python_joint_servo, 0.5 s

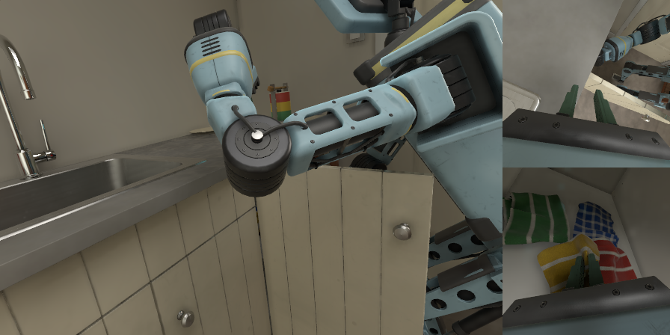R joints 61 -9 -52 64 -39 -75 43, 610 -20 595, 76 -33 -56, 2 -85 53, 10. L joints 102 50 -29 109 104 -110 -21, 474 253 1011, 8 -46 -88, -98 -17 0, 30. Torso joints 299. Base. Camera 99 819 1064, 53 -80 -26, -85 -52 -12
right.servo_j([1.070, -0.148, -0.903, 1.117, -0.675, -1.307, 0.742])
right.gripper.move(0.010)
left.servo_j([1.787, 0.876, -0.508, 1.906, 1.814, -1.921, -0.362])
left.gripper.move(0.030)
torso.move(0.299)
base.move(0.000, 0.000, 0.000)

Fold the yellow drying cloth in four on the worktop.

right.servo_j([1.083, -0.190, -0.901, 1.001, -0.687, -1.239, 0.818])
right.gripper.move(0.005)
